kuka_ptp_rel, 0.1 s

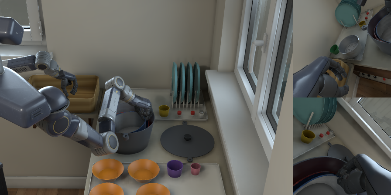R joints 10 48 -37 72 -14 -95 61, 627 -220 119, 4 -12 -99, 70 -70 11, 0, tips 15 42 123, 24 51 126, 6 53 124, -10 43 56, -22 42 51. L joints 47 75 -80 110 51 -79 49, 503 140 192, 0 0 -100, -98 17 0, 17, tips 15 -31 124, 24 -63 125, 6 -63 125, -10 -40 66, -21 -39 60. Torso joints 586. Base. Camera -705 -1154 1206, 71 49 -51, 57 -82 1

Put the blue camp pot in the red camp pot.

R: PTP_REL {A1 0.03, A2 -0.71, A3 -0.83, A4 0.26, A5 -1.66, A6 0.72, A7 1.16}
L: GRIP(17.2)
